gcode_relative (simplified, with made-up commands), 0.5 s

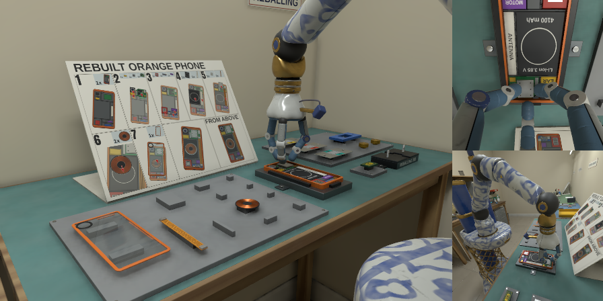R 594 -40 40, 0 0 -100, 27 96 0, 20, tips 0 -18 147, 16 9 147, -16 9 147. Camera -64 429 265, 87 -42 -26, -43 -90 0

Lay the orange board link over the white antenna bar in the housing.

G91 G1 X-43.1 Y70.7 Z10.9 A0.0 B0.2 C6.4 S11.8
M100 (thumb) 0.0 0.1 1.0
M100 (index) 0.7 0.0 1.6
M100 (middle) -1.0 -0.1 1.2
